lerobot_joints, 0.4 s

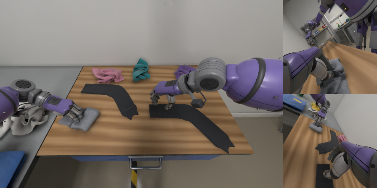R joints 99 56 -86 122 72 -49 8, 436 -83 914, 1 1 -100, 49 87 1, 35, tips 15 22 125, 21 71 125, 4 71 125, -13 72 121. L joints 72 65 -65 74 135 -81 -108, 412 297 831, -6 -33 -94, 16 93 -34, 0, tips 14 -37 124, 22 -51 126, 5 -52 126, -12 -47 122. Torso joints 426. Base. Head 0 50. Camera 165 0 1303, 64 0 -77, 0 -100 0
{"right_j1.pos": 99.5, "right_j2.pos": 56.0, "right_j3.pos": -86.1, "right_j4.pos": 122.5, "right_j5.pos": 71.7, "right_j6.pos": -49.2, "right_j7.pos": 7.9, "right_grip.pos": 36, "right_thumb_x.pos": 15.4, "right_thumb_y.pos": 21.7, "right_thumb_z.pos": 124.8, "right_index_x.pos": 20.8, "right_index_y.pos": 71.1, "right_index_z.pos": 125.1, "right_middle_x.pos": 4.0, "right_middle_y.pos": 71.4, "right_middle_z.pos": 125.2, "right_ring_x.pos": -12.6, "right_ring_y.pos": 71.5, "right_ring_z.pos": 121.5, "left_j1.pos": 71.5, "left_j2.pos": 64.8, "left_j3.pos": -65.0, "left_j4.pos": 74.1, "left_j5.pos": 134.8, "left_j6.pos": -80.5, "left_j7.pos": -108.4, "left_grip.pos": 0, "left_thumb_x.pos": 14.1, "left_thumb_y.pos": -36.9, "left_thumb_z.pos": 123.9, "left_index_x.pos": 22.4, "left_index_y.pos": -50.5, "left_index_z.pos": 125.7, "left_middle_x.pos": 5.4, "left_middle_y.pos": -51.8, "left_middle_z.pos": 126.1, "left_ring_x.pos": -12.1, "left_ring_y.pos": -47.2, "left_ring_z.pos": 121.8, "t1.pos": 425.5, "forward.pos": 0.0, "left.pos": 0.0, "turn_left.pos": 0.0, "pan.pos": -0.1, "tilt.pos": 49.9}

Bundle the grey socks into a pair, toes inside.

{"right_j1.pos": 99.5, "right_j2.pos": 56.0, "right_j3.pos": -86.1, "right_j4.pos": 122.5, "right_j5.pos": 71.7, "right_j6.pos": -49.2, "right_j7.pos": 7.9, "right_grip.pos": 36, "right_thumb_x.pos": 15.3, "right_thumb_y.pos": 21.5, "right_thumb_z.pos": 124.6, "right_index_x.pos": 20.9, "right_index_y.pos": 71.0, "right_index_z.pos": 125.1, "right_middle_x.pos": 4.0, "right_middle_y.pos": 71.3, "right_middle_z.pos": 125.1, "right_ring_x.pos": -12.6, "right_ring_y.pos": 71.6, "right_ring_z.pos": 121.4, "left_j1.pos": 71.6, "left_j2.pos": 64.7, "left_j3.pos": -64.9, "left_j4.pos": 73.6, "left_j5.pos": 134.8, "left_j6.pos": -81.0, "left_j7.pos": -108.5, "left_grip.pos": 18, "left_thumb_x.pos": 15.5, "left_thumb_y.pos": -28.1, "left_thumb_z.pos": 123.7, "left_index_x.pos": 20.9, "left_index_y.pos": -65.7, "left_index_z.pos": 126.3, "left_middle_x.pos": 3.7, "left_middle_y.pos": -66.0, "left_middle_z.pos": 125.4, "left_ring_x.pos": -12.6, "left_ring_y.pos": -65.0, "left_ring_z.pos": 122.4, "t1.pos": 425.5, "forward.pos": -0.3, "left.pos": 0.2, "turn_left.pos": 0.0, "pan.pos": -0.1, "tilt.pos": 49.8}
